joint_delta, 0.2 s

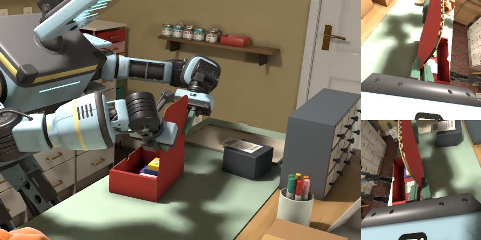R joints 119 28 -70 68 123 -82 -61, 605 -71 148, -18 74 -65, 98 21 -3, 6. L joints 116 42 -70 97 110 -61 -29, 574 80 147, 12 -75 -65, -98 -18 3, 6. Torso joints 298. Base. Camera 1267 -1124 622, -48 82 -31, 85 52 6

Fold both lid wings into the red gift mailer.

R498506500511496513508515 L500501499503498504508494 B500500500
